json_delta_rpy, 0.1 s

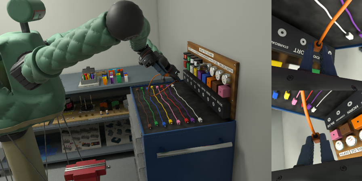R 708 -252 238, 45 -53 -72, 79 61 5, 14. L 890 -26 100, 64 27 -72, -40 92 0, 14. Camera 293 -1282 587, 22 90 -37, 96 -28 -10

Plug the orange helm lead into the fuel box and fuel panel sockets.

{"right": {"position": {"x": 11.7, "y": -6.2, "z": -7.3}, "rotation": {"roll": -0.2, "pitch": 0.4, "yaw": 3.5}, "grip": 0.00}, "left": {"position": {"x": -5.6, "y": -8.8, "z": 15.1}, "rotation": {"roll": 0.0, "pitch": 0.0, "yaw": -2.7}, "grip": 0.00}}
